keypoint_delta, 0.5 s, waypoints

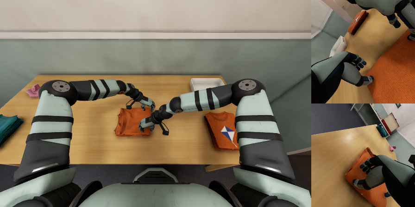R -50 581 253, -1 100 0, -100 -1 -1, 36, tips 12 15 104, 18 63 105, 3 64 105, -11 64 103. L -50 581 398, 0 100 0, -100 0 0, 36, tips 12 -15 104, 17 -63 105, 3 -64 105, -11 -64 102. Base. Head 0 52. Camera 634, 0 79 61, 100 0 0

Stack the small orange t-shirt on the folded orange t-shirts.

R497536500505500499496500500t500500500i500500500m500500500r500500500 L498534503504501500495501500t500500500i500500500m500499500r500500500 B500500500
